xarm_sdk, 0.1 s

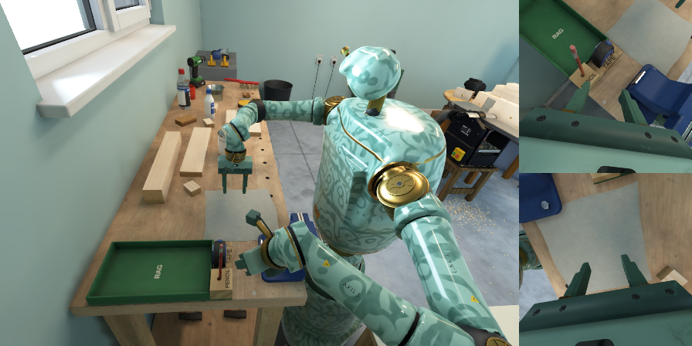R 452 -39 108, 1 13 -99, 100 0 1, 56. L 415 265 141, 33 -46 -83, -87 -49 -7, 54. Base. Camera 466 645 684, -11 -80 -59, -99 9 7
right.set_servo_cartesian([451.7, -39.3, 107.9, 179.5, -7.7, 90.0])
right.set_gripper_position(432)
left.set_servo_cartesian([415.5, 265.2, 141.0, -175.1, -34.0, -63.6])
left.set_gripper_position(421)
base.move(0.0, 0.0, 0.0)

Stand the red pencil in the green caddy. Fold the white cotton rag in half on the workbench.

right.set_servo_cartesian([439.8, -95.9, 106.5, 180.0, -3.5, 90.0])
left.set_servo_cartesian([403.4, 212.9, 142.5, -173.7, -23.3, -71.7])
